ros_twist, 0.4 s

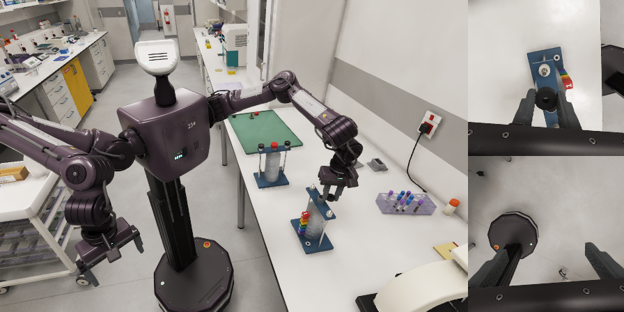R 324 -378 314, 0 0 -100, 0 -100 0, 110. L 609 249 280, -1 0 -100, -78 -62 1, 28. Base. Camera 775 -417 901, -56 59 -59, 73 68 -1

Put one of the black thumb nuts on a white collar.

right_twist: {linear: {x: -0.001, y: -0.002, z: 0.000}, angular: {x: 0.00, y: 0.00, z: 0.00}}
right_gripper: {position: 0.110}
left_twist: {linear: {x: 0.036, y: -0.037, z: -0.038}, angular: {x: 0.00, y: 0.00, z: 0.00}}
left_gripper: {position: 0.022}
cmd_vel: {linear: {x: 0.000, y: 0.000}, angular: {z: 0.000}}
